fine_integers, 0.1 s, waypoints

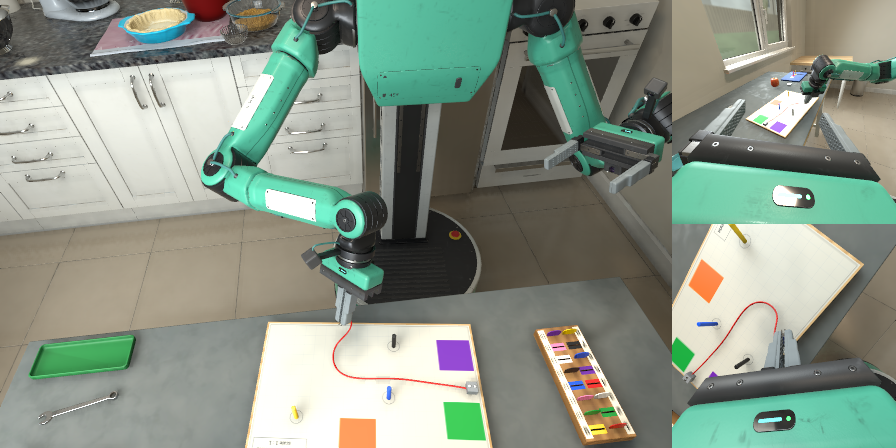R 653 -211 885, 37 -19 -91, -69 -72 -13, 4. L 529 199 1104, 53 -84 -11, -84 -49 -25, 110. Camera 1094 -176 1595, -69 -5 -72, 0 100 -7
65257,-21087,88528,28051,-11702,6584,363,52869,19877,110427,16353,-11976,16922,11000

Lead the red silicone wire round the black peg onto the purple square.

63867,-14323,88586,26619,-15037,6346,47,52843,19834,110431,16346,-11986,16931,11000
